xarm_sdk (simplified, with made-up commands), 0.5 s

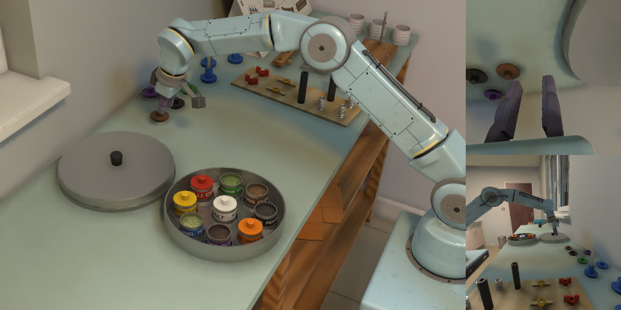R 763 5 98, 25 0 -97, 0 100 -1, 25. Camera 77 1107 920, 33 -73 -59, -89 -44 5
arm.set_servo_cartesian([763.2, 4.7, 97.7, -179.7, 14.3, -179.8])
arm.set_gripper_position(301)

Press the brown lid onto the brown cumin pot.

arm.set_servo_cartesian([822.5, -66.3, 64.6, -179.6, 19.6, -179.7])
